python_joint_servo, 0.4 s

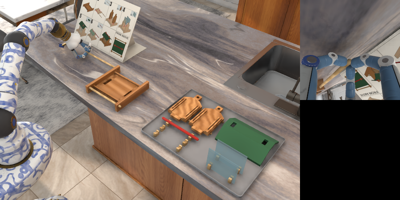R joints -41 60 -13 54 -30 53 53, 703 284 944, 55 -30 -78, 83 7 56, 7, tips 0 -15 133, 9 5 131, -8 6 132. Torso joints 530. Base. Camera -200 -955 1941, 56 49 -67, 66 -75 0
arm.servo_j([-0.723, 1.042, -0.232, 0.941, -0.521, 0.928, 0.925])
arm.gripper.move(0.007)
arm.move_thumb(0.000, -0.015, 0.133)
arm.move_index(0.009, 0.005, 0.131)
arm.move_middle(-0.008, 0.006, 0.132)
torso.move(0.530)
base.move(0.000, 0.000, 0.000)

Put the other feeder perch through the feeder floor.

arm.servo_j([-0.717, 1.020, -0.238, 0.987, -0.525, 0.900, 0.926])
arm.gripper.move(0.000)
arm.move_thumb(0.000, -0.007, 0.128)
arm.move_index(0.007, -0.001, 0.127)
arm.move_middle(-0.005, -0.001, 0.128)
